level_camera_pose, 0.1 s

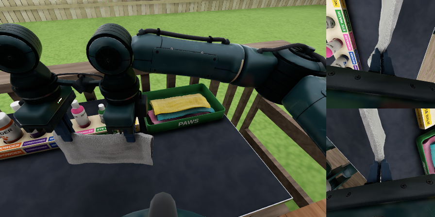R -77 301 239, 0 100 1, 1 -1 100, 4. L -229 302 242, 0 100 -1, 0 -1 -100, 4. Base. Head 0 42. Camera 486, 0 67 74, 100 0 0
R481575310500600501501499600004 L443576310500600499500499400004 B500500500 E500500

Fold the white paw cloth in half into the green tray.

R483575311500600502501498600004 L445575311500600500500500400004 E499501
